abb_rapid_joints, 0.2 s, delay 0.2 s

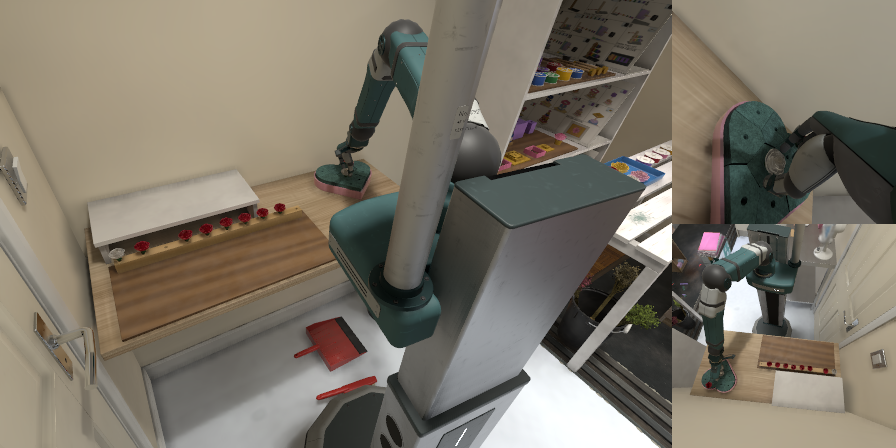R joints 12 67 81 -6 -15, 705 -136 74, 0 -16 -99, 100 -1 0, 25, tips 15 19 124, 15 75 125, 7 43 74. Torso joints 833. Base. Camera -331 417 734, 70 -36 -61, -41 -91 6
MoveAbsJ [12.4,67.0,81.4,-6.4,-15.0], vmax, fine, tool0;
g_MoveTo 25.2;
Set_thumb [15.1,18.9,124.3];
Set_index [15.3,74.9,125.2];
Set_middle [6.5,43.4,73.9];
Set_torso [832.9];
Set_base [0.0,0.0,0.0];

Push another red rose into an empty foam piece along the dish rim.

MoveAbsJ [11.0,60.1,87.7,-6.0,-15.8], vmax, fine, tool0;
g_MoveTo 25.1;
Set_thumb [14.9,18.9,124.3];
Set_index [15.4,74.2,125.1];
Set_middle [6.6,43.4,74.1];
